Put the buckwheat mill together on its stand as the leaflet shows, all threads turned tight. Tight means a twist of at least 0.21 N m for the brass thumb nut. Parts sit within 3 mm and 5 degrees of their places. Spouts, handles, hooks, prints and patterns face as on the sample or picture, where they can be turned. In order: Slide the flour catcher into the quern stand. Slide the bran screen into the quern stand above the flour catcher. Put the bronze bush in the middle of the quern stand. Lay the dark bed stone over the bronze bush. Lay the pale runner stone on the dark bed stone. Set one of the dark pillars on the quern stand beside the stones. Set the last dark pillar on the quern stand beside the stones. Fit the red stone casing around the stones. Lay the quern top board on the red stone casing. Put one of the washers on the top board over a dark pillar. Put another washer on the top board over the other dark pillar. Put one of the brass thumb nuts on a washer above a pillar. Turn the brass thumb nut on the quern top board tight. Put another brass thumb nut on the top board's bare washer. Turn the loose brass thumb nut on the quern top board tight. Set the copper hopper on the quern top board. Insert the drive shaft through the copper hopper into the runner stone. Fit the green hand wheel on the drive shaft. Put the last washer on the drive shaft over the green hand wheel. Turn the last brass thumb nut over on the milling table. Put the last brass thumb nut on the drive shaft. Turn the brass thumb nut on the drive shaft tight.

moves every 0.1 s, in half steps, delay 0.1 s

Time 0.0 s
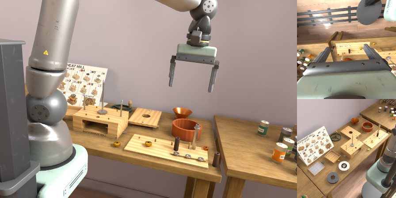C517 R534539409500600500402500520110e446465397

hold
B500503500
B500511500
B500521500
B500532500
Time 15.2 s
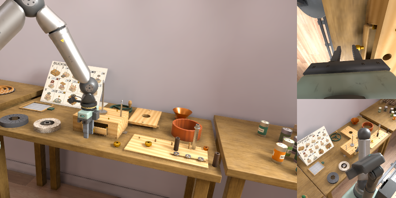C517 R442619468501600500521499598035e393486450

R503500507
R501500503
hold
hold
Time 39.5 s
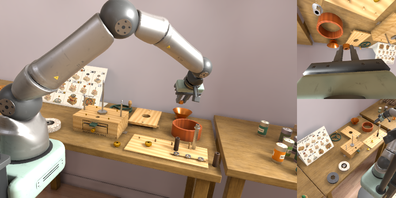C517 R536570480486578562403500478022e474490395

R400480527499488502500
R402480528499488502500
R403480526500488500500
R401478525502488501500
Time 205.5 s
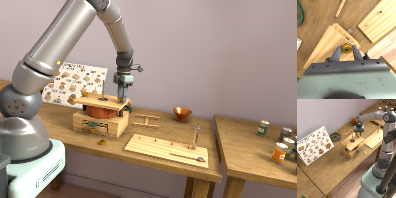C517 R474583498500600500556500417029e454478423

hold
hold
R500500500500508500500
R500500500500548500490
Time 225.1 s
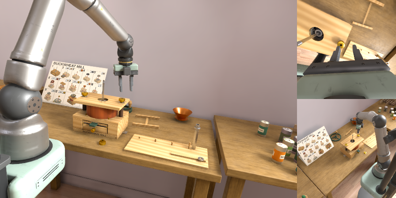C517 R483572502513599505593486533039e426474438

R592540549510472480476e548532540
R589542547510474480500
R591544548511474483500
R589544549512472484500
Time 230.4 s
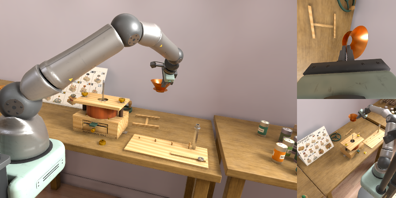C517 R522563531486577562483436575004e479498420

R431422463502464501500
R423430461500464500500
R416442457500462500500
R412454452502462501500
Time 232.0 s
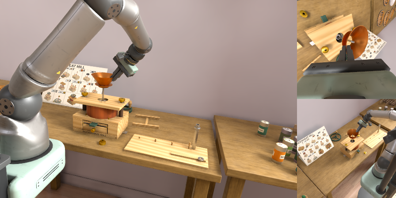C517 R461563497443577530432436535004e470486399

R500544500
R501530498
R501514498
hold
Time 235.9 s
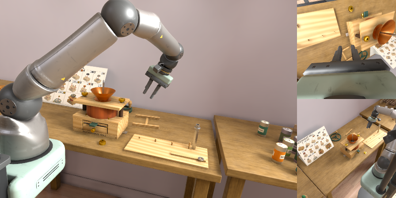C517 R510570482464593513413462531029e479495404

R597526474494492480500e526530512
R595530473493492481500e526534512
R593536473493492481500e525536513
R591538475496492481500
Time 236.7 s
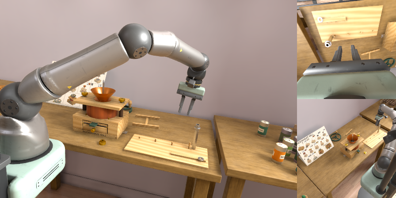C517 R551584470491600502403491522029e490511410

R555524485497496486500
R539516491
R528510494499498494500
R514506497
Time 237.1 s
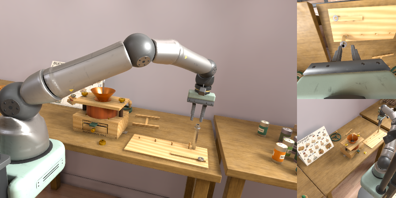C517 R562589466498600500402498519029e492516412

R503502499
hold
hold
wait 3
R500508500501500498500
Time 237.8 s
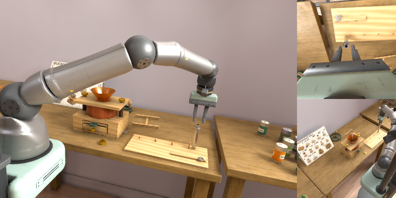C517 R563589466500600500402500519029e492516412

R500518500
R500522500e507510493
R500522500
R500518500
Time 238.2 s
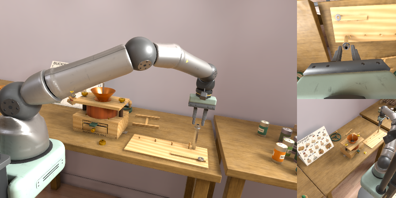C517 R563593466500600500402500519029e494517411

R500516500
hold
hold
R500500500500500500471
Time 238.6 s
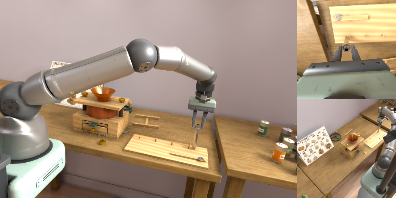C517 R563596466500600500402500519029e494518411

hold
hold
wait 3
R500480500
R497456501
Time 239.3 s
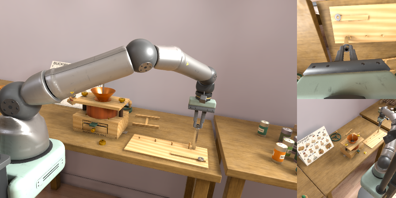C517 R563595466500600500402500519017e494517411

R485430505
R472416511
R446422518
R423436525e459436483
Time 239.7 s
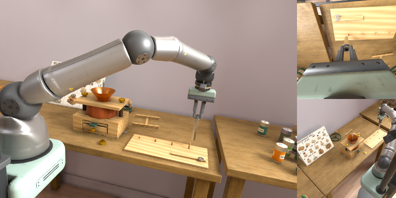C517 R559580468500600500402500519017e488507410

R409446528
R408452529
R408456529500502500500
R405456530
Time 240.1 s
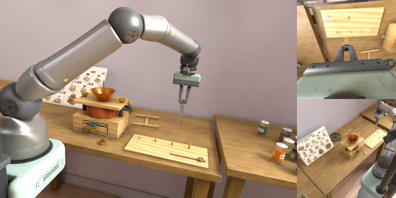C517 R539569474501600500402501519017e477493408

R405454530e450454497
R408454529e452458498
R408456529e450458501
R405456530e447460505
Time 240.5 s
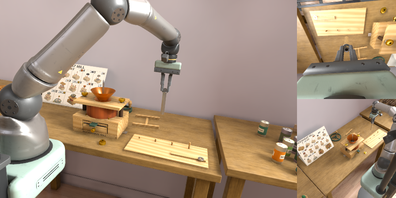C517 R518559481501600500402501520017e465482408

R405456530e445464505
R408456529499502502500e446468506
R408454529e448472507
R408454529e446474506
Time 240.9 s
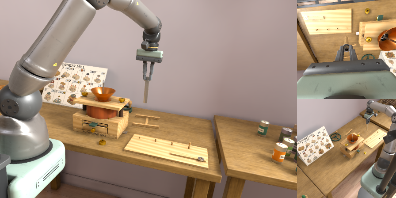C517 R497549488501600500402501520017e453475409

R406456528e446476506
R407456531502502501500e449478506
R408456529e452482508
R408456529500500500500e457484508
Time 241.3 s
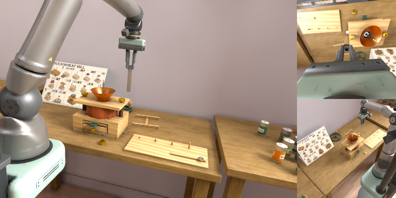C517 R476539494500600501402500522017e441470411

R410458531e461488509
R414462528e468492510
R426472524e475494510
R438484520e483496508
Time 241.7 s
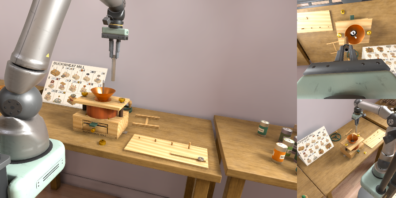C517 R457531501501600500402501521017e434468413

R461500513500502500500
R482512505
R494512501
hold
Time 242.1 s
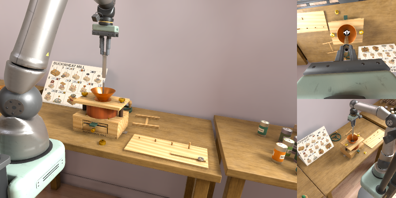C517 R449531503501600500403501522017e433468414

hold
hold
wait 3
R500502500
R503506499
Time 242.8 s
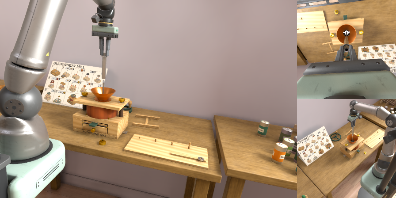C517 R449532503501600500403501522017e433468414

R503510499
R500514500
R498516499
R500520500
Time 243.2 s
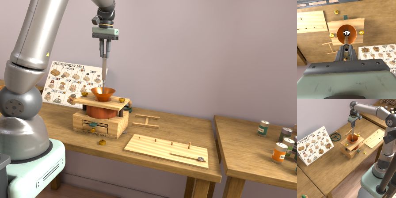C517 R449535503501600500402501522017e433468414

R500534500
R499550502
R500558500
R501562498
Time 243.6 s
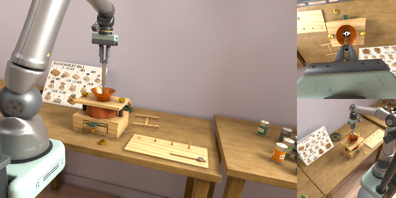C517 R449544503501600500402501522017e435469415

R500564500e528510508
R499562502
R502554501
R500542500
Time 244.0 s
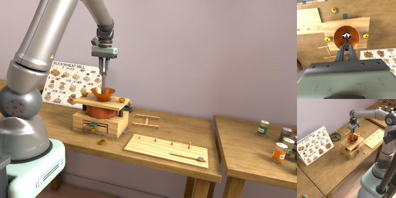C517 R450558503501600500402501522017e441471418

R500530500
R500520500
R500514500
R498512499
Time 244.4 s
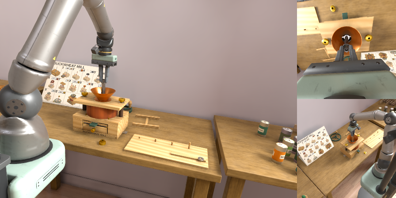C517 R450564503501600500402501522017e443472419

R500514500502500501500
R500514500
R500512500
R500510500
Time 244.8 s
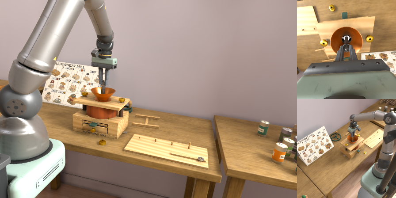C517 R450567503500600501402500522017e444473420

R500506500
hold
hold
R500500500500500500510
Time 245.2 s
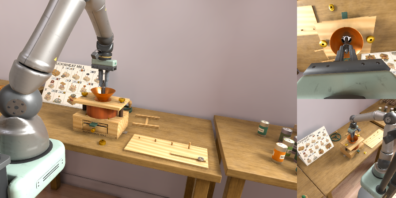C517 R449569503500600501402500522017e444473420

R500500500500500500508
hold
hold
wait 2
R500482500
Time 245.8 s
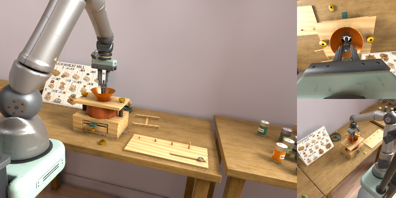C517 R450569503500600501402500522025e444473420

R501466503
R506466525500498500500
R514478553499498502495
R519502578499498502500e552544564
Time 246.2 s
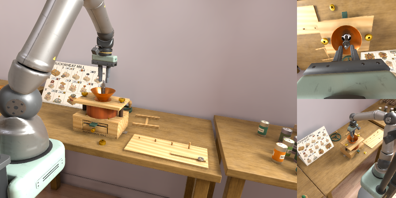C517 R450563507500600501402500521024e446474423

R521524591500496500500e556556580
R521536594e545562585
R521542591501498498500e534564585
R520550588501496498500
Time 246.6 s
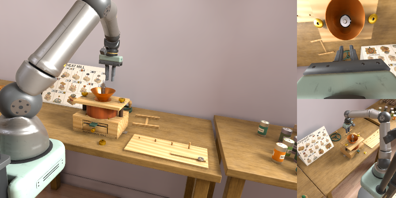C517 R455568527499600500402499519020e456488441

R519556586
R518562580500496500500
R517568574
R517574570501496498500
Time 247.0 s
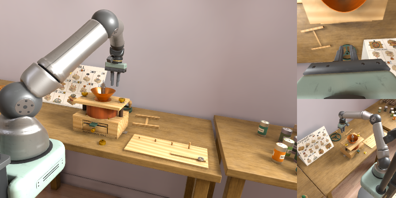C517 R459581545499600499401500516020e458504459

R517574567
R515572566503496499500
R514568563
R514558553
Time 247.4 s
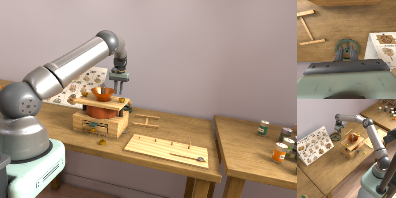C517 R463597560500600500401500514020e456522473

R511546542501498498500
R510532530
R504522519502498501500
R502510511
